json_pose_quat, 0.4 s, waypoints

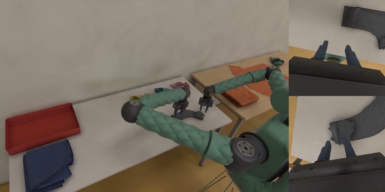R 635 -173 878, -4 -4 -100, 73 68 -6, 35. L 628 121 962, 0 0 -100, 2 -100 0, 50. Base. Camera -117 912 1990, 65 -41 -65, -47 -88 9
{"right": {"position": [0.635, -0.173, 0.878], "rotation": [0.011, -0.399, -0.917, 0.028], "gripper": 0.035}, "left": {"position": [0.628, 0.121, 0.962], "rotation": [0.001, -1.000, -0.011, 0.000], "gripper": 0.050}, "base": [0.000, 0.000, 0.000]}

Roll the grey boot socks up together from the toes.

{"right": {"position": [0.621, -0.187, 0.867], "rotation": [-0.026, -0.398, -0.915, -0.063]}, "left": {"rotation": [0.000, -1.000, -0.011, 0.000]}}
